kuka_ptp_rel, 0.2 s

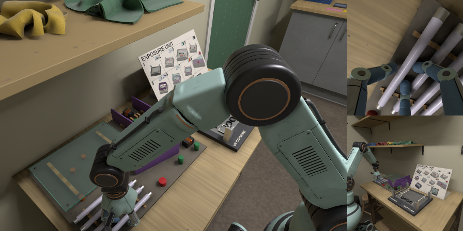R joints -32 25 102 -9 44 40, 402 259 29, 0 0 -100, 100 -4 0, 31, tips 0 -24 146, 21 12 146, -20 12 146. Torso joints 171. Base. Camera 116 413 690, 44 -61 -66, -80 -60 2

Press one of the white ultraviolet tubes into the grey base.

GRIP(23.2)
SET_thumb({thumb_x 0.0, thumb_y 4.1, thumb_z 0.0})
SET_index({index_x -4.3, index_y -2.2, index_z -0.1})
SET_middle({middle_x 4.3, middle_y -2.2, middle_z -0.1})
